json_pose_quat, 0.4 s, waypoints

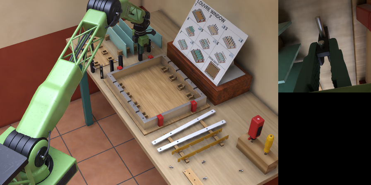R 1087 106 46, 0 0 -100, -48 -88 0, 16. Base. Camera -522 -841 1493, 62 37 -69, 51 -86 -1
{"arm": {"position": [1.087, 0.106, 0.046], "rotation": [0.000, 0.969, -0.248, -0.001], "gripper": 0.016}, "base": [0.000, 0.000, 0.000]}

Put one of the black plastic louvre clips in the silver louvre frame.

{"arm": {"position": [1.087, 0.106, 0.057], "rotation": [0.000, 0.969, -0.248, 0.000], "gripper": 0.000}}
